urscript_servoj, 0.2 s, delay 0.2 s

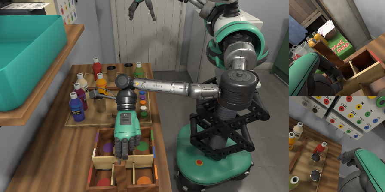R joints 126 25 -76 100 -99 100 -107, 484 -3 371, 0 0 -100, 100 0 0, 96, tips 15 -12 123, 21 106 124, 4 106 125, -13 107 122, -28 104 102. L joints 89 84 -81 92 45 -101 108, 437 632 123, -2 16 -99, 23 -96 -16, 0, tips 14 -41 123, 24 -54 125, 6 -54 124, -10 -43 56, -22 -42 51. Torso joints 193. Base. Camera 299 1026 641, 14 -80 -58, -99 -17 0
servoj([2.1952, 0.4383, -1.3326, 1.7433, -1.7338, 1.7470, -1.8738]) # right
rq_move(0) # right
set_thumb([0.015, -0.012, 0.123]) # right
set_index([0.021, 0.106, 0.124]) # right
set_middle([0.004, 0.106, 0.125]) # right
set_ring([-0.013, 0.107, 0.122]) # right
set_little([-0.028, 0.104, 0.102]) # right
servoj([1.5487, 1.4735, -1.4221, 1.6011, 0.7776, -1.7692, 1.8828]) # left
rq_move(255) # left
set_thumb([0.014, -0.041, 0.123]) # left
set_index([0.024, -0.054, 0.125]) # left
set_middle([0.006, -0.054, 0.124]) # left
set_ring([-0.010, -0.043, 0.056]) # left
set_little([-0.022, -0.042, 0.051]) # left
set_torso([0.193])
set_base([0.000, 0.000, 0.0000])

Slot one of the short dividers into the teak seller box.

servoj([1.5104, 1.4649, -1.4381, 1.5897, 0.7779, -1.7288, 1.9203]) # left
set_thumb([0.021, -0.084, 0.095]) # left
set_index([0.017, -0.028, 0.110]) # left
set_middle([0.004, -0.033, 0.110]) # left
set_little([-0.021, -0.042, 0.051]) # left
set_base([0.000, 0.000, -0.0001])
